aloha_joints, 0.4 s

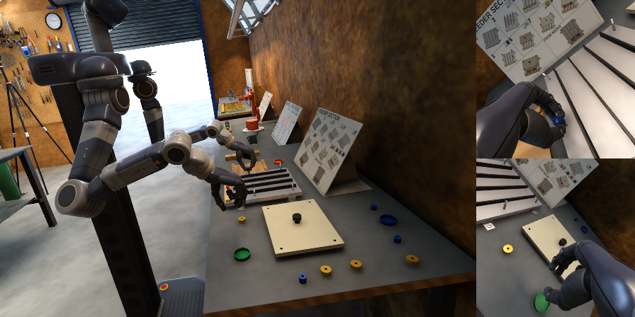R joints -76 -40 96 109 58 -74 -26, 401 -354 142, 1 0 -100, 94 34 1, 27, tips 15 25 124, 24 68 125, 6 68 125, -10 41 66, -21 39 59. L joints 15 5 -34 100 -10 -65 21, 486 109 67, 6 -1 -100, -100 0 -6, 9, tips 15 -33 124, 24 -56 125, 6 -58 125, -10 -43 56, -22 -41 51. Torso joints 715. Base. Camera 436 -1049 519, 1 94 -33, 99 -6 -14
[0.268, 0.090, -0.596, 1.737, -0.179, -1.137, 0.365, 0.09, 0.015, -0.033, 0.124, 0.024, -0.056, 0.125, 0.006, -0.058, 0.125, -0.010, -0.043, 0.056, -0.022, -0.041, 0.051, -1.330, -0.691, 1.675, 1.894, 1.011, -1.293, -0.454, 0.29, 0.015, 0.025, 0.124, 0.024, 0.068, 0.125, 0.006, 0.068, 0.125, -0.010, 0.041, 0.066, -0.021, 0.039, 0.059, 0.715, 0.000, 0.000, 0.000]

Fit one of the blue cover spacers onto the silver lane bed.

[0.269, 0.075, -0.593, 1.712, -0.188, -1.098, 0.367, 0.00, 0.015, -0.041, 0.121, 0.023, -0.052, 0.125, 0.006, -0.053, 0.124, -0.011, -0.043, 0.056, -0.021, -0.041, 0.051, -1.329, -0.691, 1.675, 1.894, 1.011, -1.293, -0.454, 0.29, 0.015, 0.025, 0.125, 0.024, 0.068, 0.125, 0.006, 0.068, 0.125, -0.010, 0.041, 0.066, -0.021, 0.040, 0.059, 0.715, 0.000, 0.000, 0.000]
